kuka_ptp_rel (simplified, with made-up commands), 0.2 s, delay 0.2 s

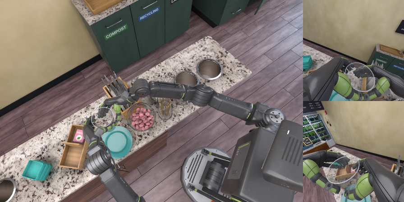R joints 90 -2 -49 40 71 -56 51, 694 111 259, -2 80 -61, 100 2 0, 67, tips 15 6 125, 21 91 126, 4 86 125, -12 84 122, -27 85 109. L joints 94 29 -56 58 -99 65 -128, 695 138 296, 13 -73 -67, -99 -17 0, 80, tips 15 4 125, 21 -93 126, 4 -89 125, -12 -86 122, -27 -84 111. Torso joints 400. Camera 346 217 1019, 25 -33 -91, -88 -47 -7

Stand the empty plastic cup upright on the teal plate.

R: GRIP(71.6)
R: SET_thumb({thumb_x 0.1, thumb_y -13.0, thumb_z 0.0})
R: SET_index({index_x 0.5, index_y 9.5, index_z -0.4})
R: SET_middle({middle_x 0.1, middle_y 6.9, middle_z 1.2})
R: SET_ring({ring_x 0.0, ring_y 3.8, ring_z 0.0})
R: SET_little({little_x 1.1, little_y 1.4, little_z 0.3})
L: GRIP(62.8)
